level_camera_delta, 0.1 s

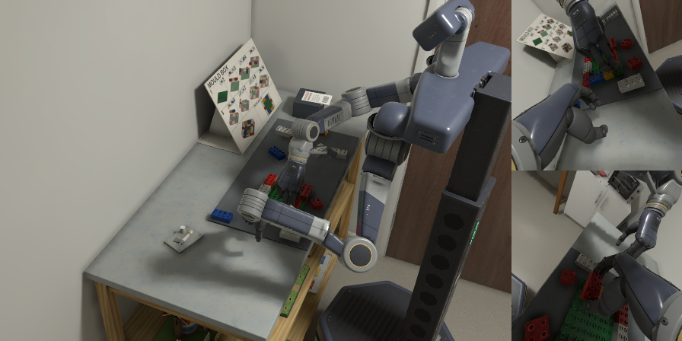R 152 1194 1355, 2 100 -1, -42 0 -91, 58, tips 15 11 124, 24 84 125, 7 84 125, -11 43 56, -22 42 51. L 44 1190 1224, 0 100 0, -7 0 -100, 40, tips 15 -20 124, 24 -74 126, 6 -74 125, -10 -41 66, -21 -39 59. Base. Camera 1269, 2 62 79, 100 -3 0

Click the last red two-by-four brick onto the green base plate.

R500508498501498502485t502531493i499483498m499484497r500500500l501500500 L500500500500500500501t500501501i500501500m500500500r500500499l500500500 B500500500
